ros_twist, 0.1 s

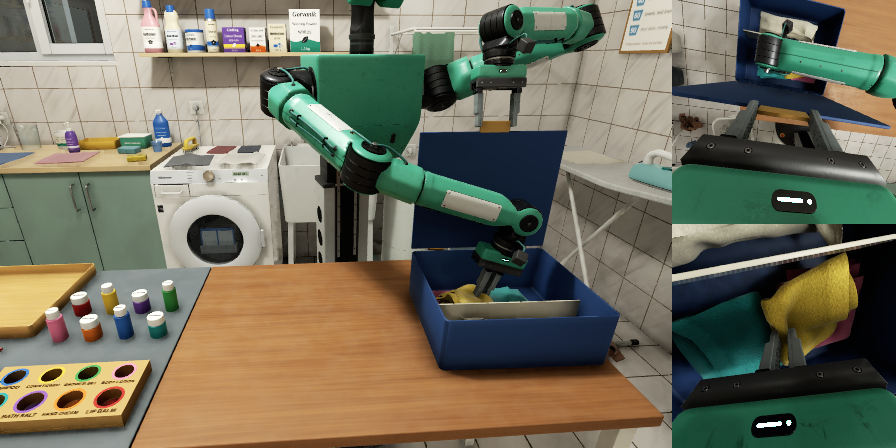R 544 143 857, -8 -29 -95, -25 -92 30, 10. L 450 186 1253, 23 -6 -97, -26 -97 0, 70. Base. Camera 1227 -449 1391, -88 28 -39, 30 95 0

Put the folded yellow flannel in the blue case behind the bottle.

right_twist: {linear: {x: 0.000, y: 0.000, z: 0.000}, angular: {x: 0.00, y: 0.00, z: 0.00}}
right_gripper: {position: 0.044}
left_twist: {linear: {x: 0.000, y: 0.000, z: 0.000}, angular: {x: 0.00, y: 0.00, z: 0.00}}
left_gripper: {position: 0.065}
cmd_vel: {linear: {x: 0.000, y: 0.000}, angular: {z: 0.00}}
